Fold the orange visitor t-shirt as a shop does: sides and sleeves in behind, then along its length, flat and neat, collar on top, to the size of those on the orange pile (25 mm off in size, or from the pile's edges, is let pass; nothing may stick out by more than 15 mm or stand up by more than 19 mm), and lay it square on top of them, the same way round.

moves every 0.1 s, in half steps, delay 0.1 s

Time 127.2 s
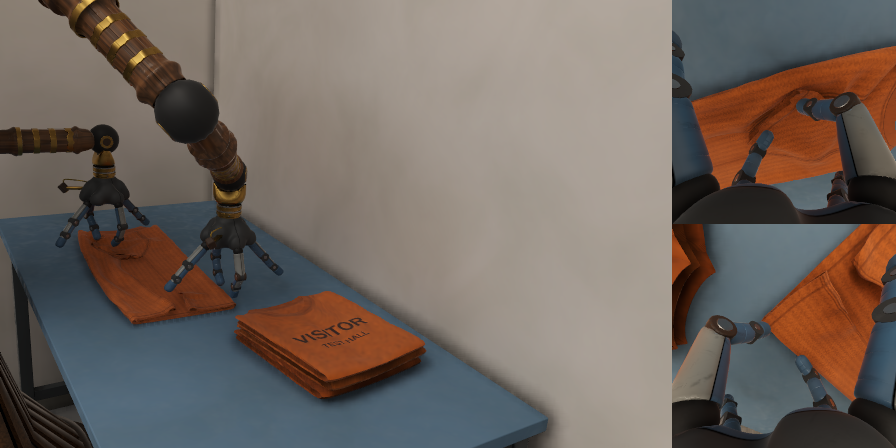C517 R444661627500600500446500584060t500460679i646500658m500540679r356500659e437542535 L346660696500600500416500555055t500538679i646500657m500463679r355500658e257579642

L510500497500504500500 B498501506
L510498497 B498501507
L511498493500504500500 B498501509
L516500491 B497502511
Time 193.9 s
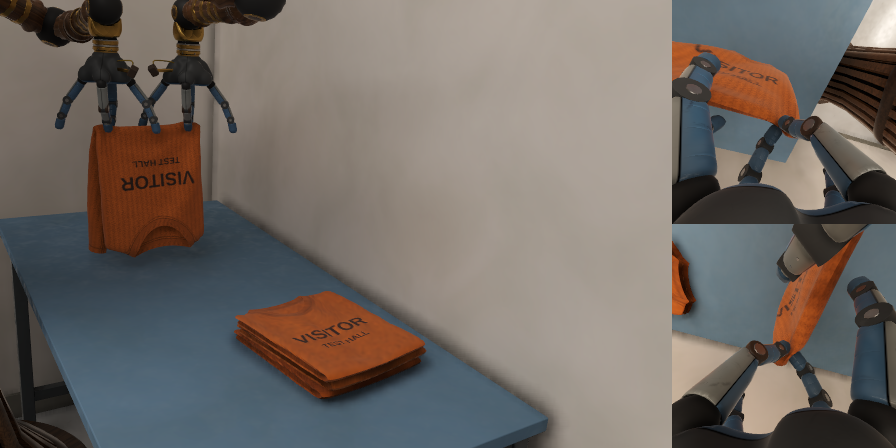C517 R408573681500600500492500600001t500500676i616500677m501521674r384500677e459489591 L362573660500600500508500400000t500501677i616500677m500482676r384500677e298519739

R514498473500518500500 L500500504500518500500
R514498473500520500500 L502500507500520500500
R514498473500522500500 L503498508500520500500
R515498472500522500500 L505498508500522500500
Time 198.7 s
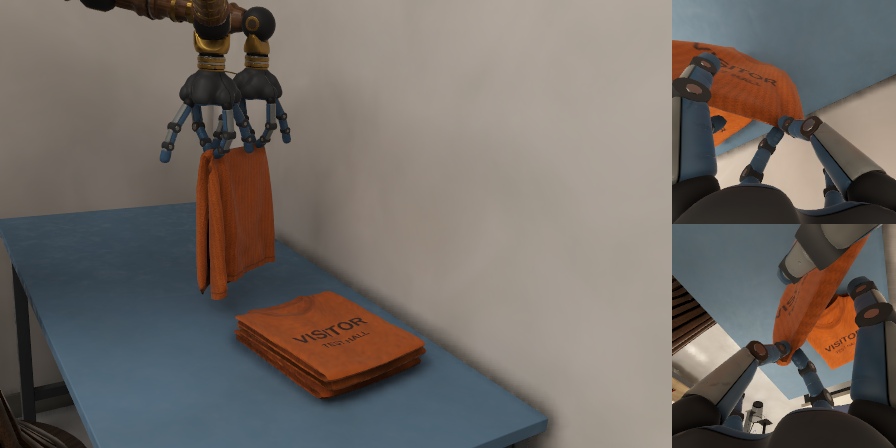C517 R434575615500600499574500433000t500501676i616500677m506520674r384500677e432465519 L453576661499600499426500567000t500501677i616500677m496483675r384500677e350492680

hold
hold
hold
L492496499
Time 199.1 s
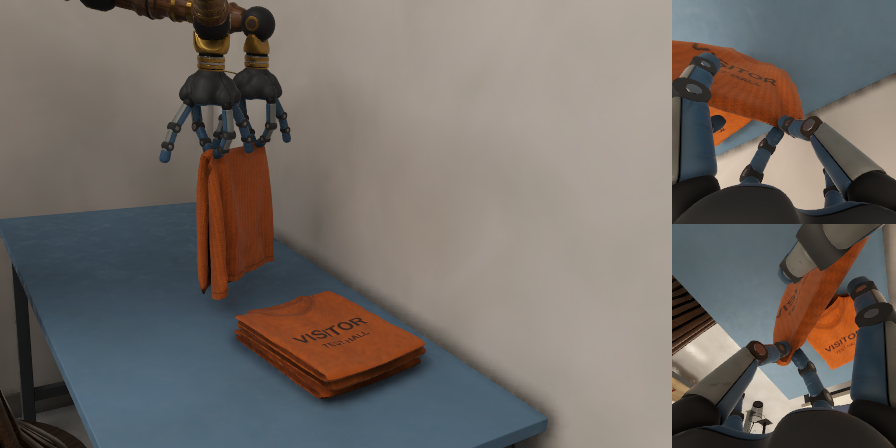C517 R433575615500600499575500433000t500501676i616500677m506520674r384500677e432465519 L453576661500600500426500567000t500501677i616500677m496483675r384500677e350492680

hold
hold
L494496500
hold
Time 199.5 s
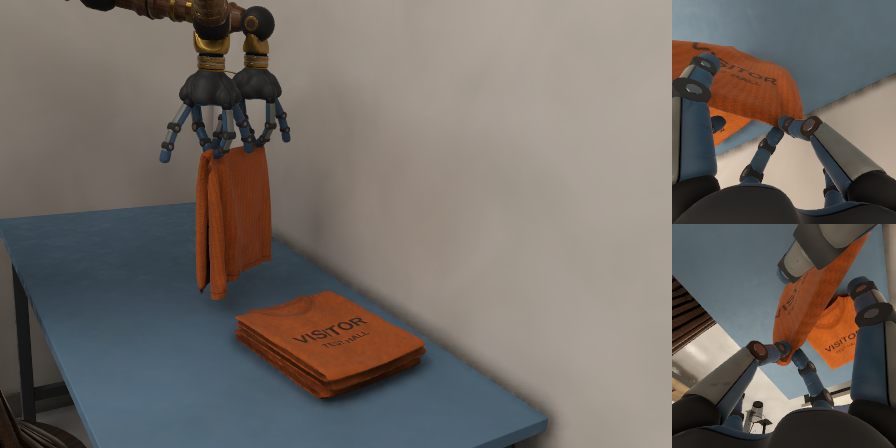C517 R433575615500600499575500433000t500501676i616500677m506520674r384500677e432465519 L452576661500600500426500567000t500501677i616500677m496483675r384500677e350492681

hold
hold
hold
hold
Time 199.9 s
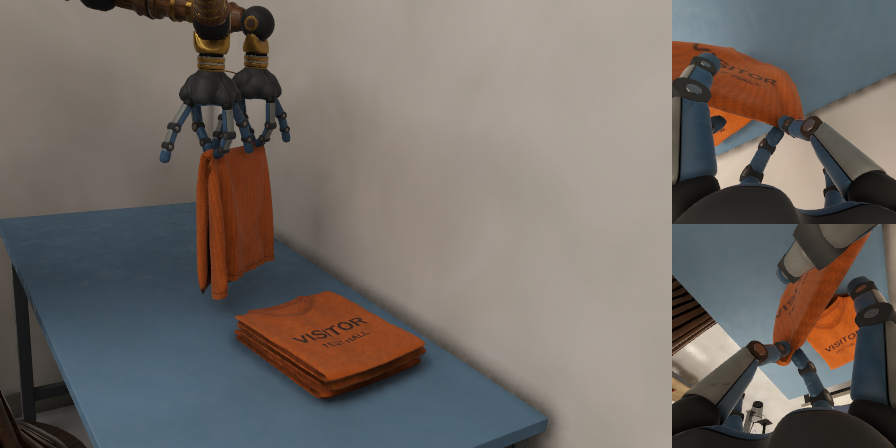C517 R433575615500600499575500433000t500501676i616500677m506520674r384500677e432465519 L452576661500600500426500567000t500501677i616500677m496483675r384500677e350492681

hold
hold
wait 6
R496496500 L493498502
R495496502 L490498503
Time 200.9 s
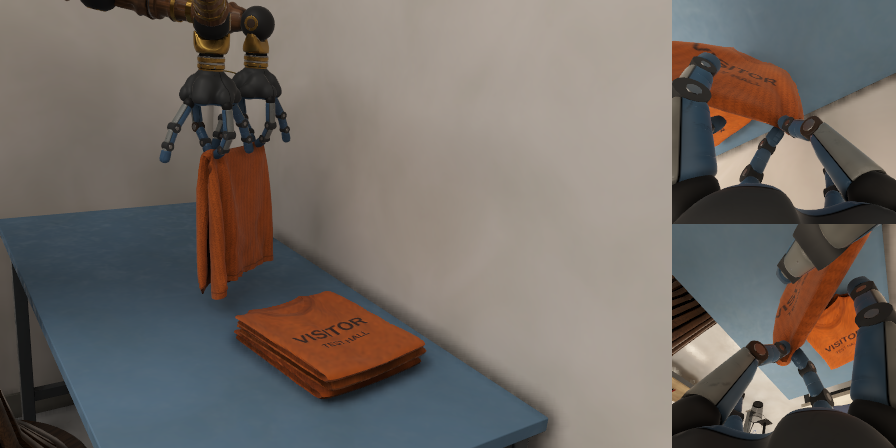C517 R433575615500600499575500433000t500501676i616500677m506520674r384500677e432465519 L452576661500600500426500567000t500501677i616500677m496483675r384500677e350492681

R493498506 L489496507 B500498498
R492498510501498498500 L488496510500498500500 B499497496
R491498512 L487498512 B499496496
R488498515500498500500 L484498515500498500500 B500495495
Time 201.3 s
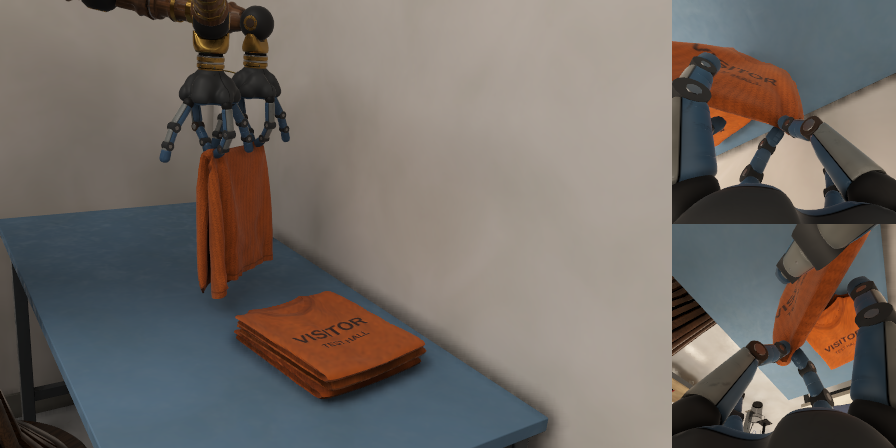C517 R433575615500600500575500434000t500501676i616500677m506520674r384500677e433465519 L452576662500600500426500567000t500501677i616500677m496483675r384500677e350492683

R487498518 L481496523500496500500 B499494493
R486498525500496500500 L479498528 B499494492
R484498526 L476498529500496500500 B499493491
R480498529500496500500 L473496532 B499492490
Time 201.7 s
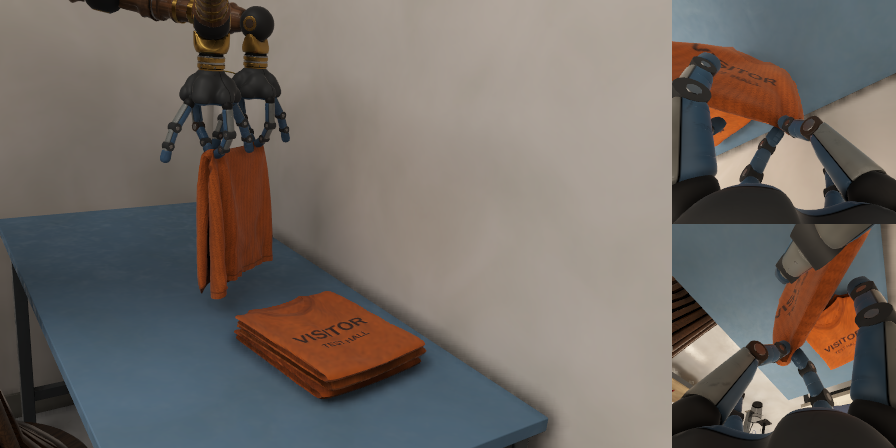C517 R433575616500600500575500433000t500501676i616500677m506520674r384500677e439468519 L452576662500600500425500567000t500501677i616500677m496483676r384500677e351493690

R479498533500496500500 L472496534500496500500 B499491489
R478498535500496500500e529508537 L471496538500494500500 B499490488
R479498539500494500500e529508541 L469498542500494500500e482498540 B498490487
R476498540500494500500e530512544 L468498545500494500500e479496543 B498489487
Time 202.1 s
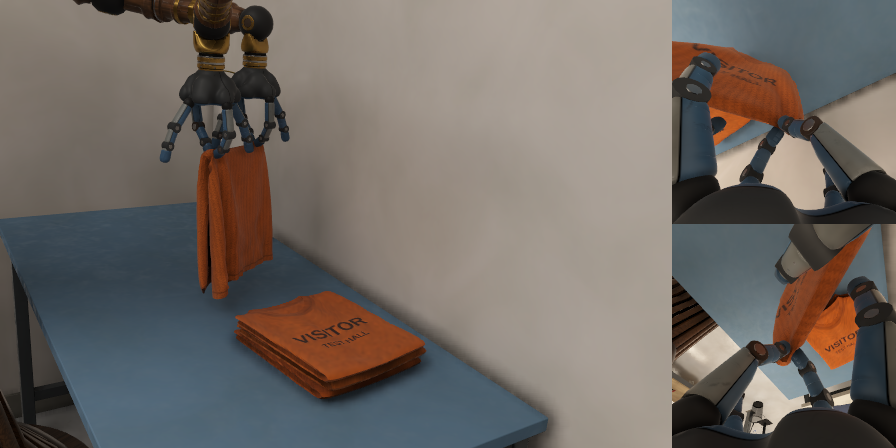C517 R434575616500600499575500434000t500501676i616500677m506520674r384500677e445470519 L452576662500600500425500566000t500501677i616500677m496483676r384500677e353493696

R473498543500494500500e532514546 L464496549500494500500e477500545 B498488486
R474496546500494500500e532516551 L464496550499494502500e475502542 B498487485
R473498549500494500500e534520556 L463498552499494502500 B498487484
R470498551500494500500e536518558 L460498555499494502500 B498486483
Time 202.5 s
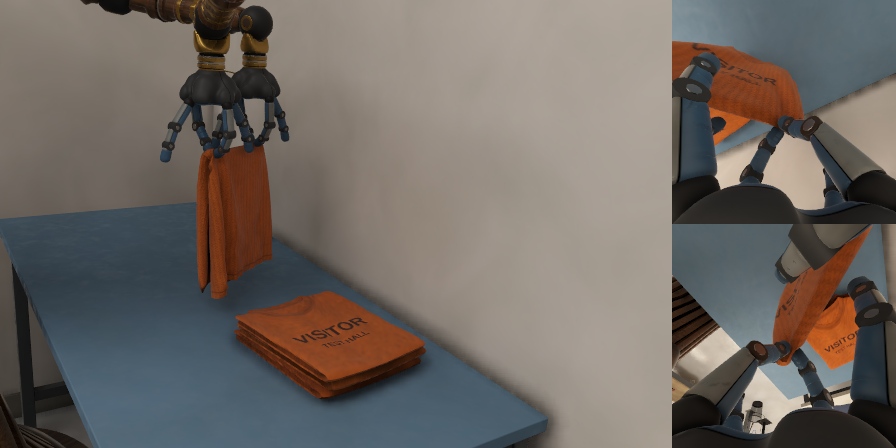C517 R433575616500600499575500434000t500501676i616500677m506520674r384500677e451472519 L452575662500600500425500566000t500501677i616500677m496483676r384500677e355493701

R469498553500492500500e535516560 L459498557500494500500 B498486482
R469498553501492498500e533516564 L458498559500492500500 B498485482
R469498554501492498500e533516566 L456498560499492502500 B498485482
R468498556502492501500e529520571 L455496562499492502500 B497485482
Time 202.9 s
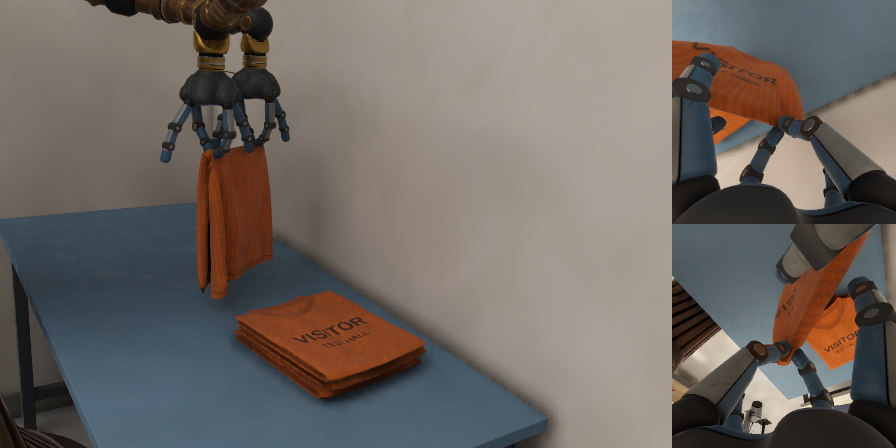C517 R433576616500600499575499434000t500501676i616500677m506520674r384500677e460476520 L452576662501600500425500566000t500501677i616500677m496483676r384500677e357494707

R469498559500492500500e531518570 L454496564500492500500 B497484481
R466498560500492500500e530520573 L452500565500492500500 B498484480
R465496559500492500500e528514577 L454498564499492502500 B498484480
R466498560500492500500e526514578 L455498567499492502500 B497484480
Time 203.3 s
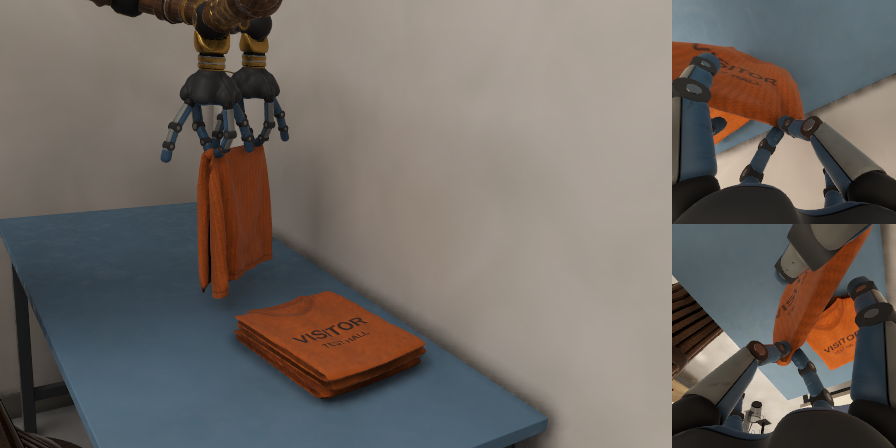C517 R433575616500600499575500434000t500501676i616500677m506520674r384500677e467480522 L452576662501600500425501566000t500501677i616500677m496483676r384500677e359494712

R466498560500492500500e523518575 L453498568500492500500 B497483480
R465498559502492501500e518518575 L451496567502492501500 B498483480
R465498559503492499500e518514577 L452496565501492503500 B498483480
R466498560501492498500e517516579 L454498566499492502500 B497484480
